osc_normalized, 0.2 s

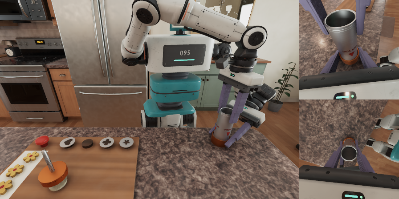R 402 80 129, 0 0 -100, -100 -5 0, 54. L 403 76 21, 23 -76 -60, -96 -29 0, 65. Base. Camera 783 -273 411, -88 15 -45, 17 99 0

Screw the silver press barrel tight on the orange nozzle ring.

[-0.003, 0.003, -0.001, -0.001, -0.003, -0.051, -0.04, 0.000, 0.000, 0.000, 0.000, 0.000, 0.000, 0.14, 0.000, 0.000, 0.000]
